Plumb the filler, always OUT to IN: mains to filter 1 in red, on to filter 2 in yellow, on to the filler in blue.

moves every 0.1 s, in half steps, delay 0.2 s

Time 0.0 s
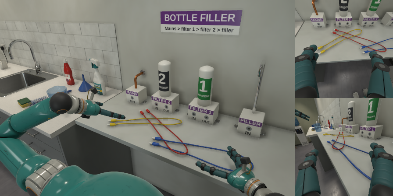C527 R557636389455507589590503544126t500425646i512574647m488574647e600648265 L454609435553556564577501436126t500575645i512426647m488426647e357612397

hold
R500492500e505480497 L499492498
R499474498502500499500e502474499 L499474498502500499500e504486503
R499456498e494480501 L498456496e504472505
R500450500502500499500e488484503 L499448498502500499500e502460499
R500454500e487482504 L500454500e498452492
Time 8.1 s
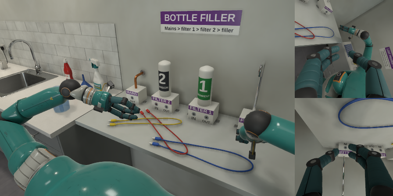C527 R591622395534572561410507542022t500480645i512519646m488519646e611582297 L487584394595526480514413453022t500520645i512481646m488481646e364598403

L525426537426490467500e510496511
L522432563425482470500e512490510
L519452589422474473500e509490509
L512470607421468479500
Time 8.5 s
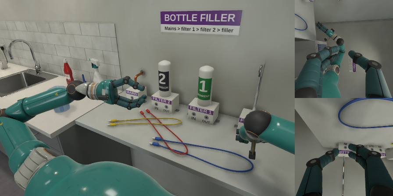C527 R591622395534572561410507542022t500480645i512519646m488519646e611582297 L493567399598491480492400504022t500520645i512481646m488481646e366596405

L506494622421462485500e507486505
L498516628421458489500e504486505
L490546630420454497500e507488505
L479568621422452500500e504484503
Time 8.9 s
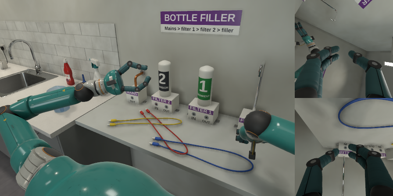C527 R591622395534572561410507542022t500480645i512519646m488519646e611582297 L496562423596476515472420553022t500520645i512481646m488481646e367593407

L470590608422452505500
L460598586426452507500
L452602566431452509500
L446604544435454512500e505482502
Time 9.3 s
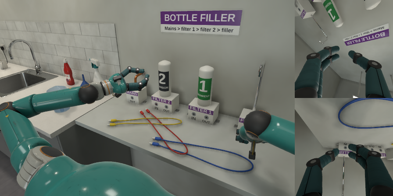C527 R591622395534572561410507542022t500480645i512519646m488519646e611582297 L491578449584498555450458575022t500520645i512481646m488481646e369590407

L443598525439456512500e505480502
L443588510446460513500e504484503
L443580497453462514500e504488503
L444570490460466513500e503488501
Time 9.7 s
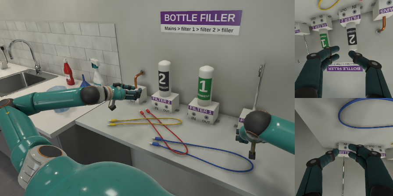C527 R591622395534572561410507542022t500480645i512519646m488519646e611582297 L479600458561534572427487568022t500520645i512481646m488481646e369587407

L448558485464470513500e503490501
Re499498498 L452550483469472513500e504492503
L460538482477476511500e504494503
Re501508502 L467530483480482510500e501496502
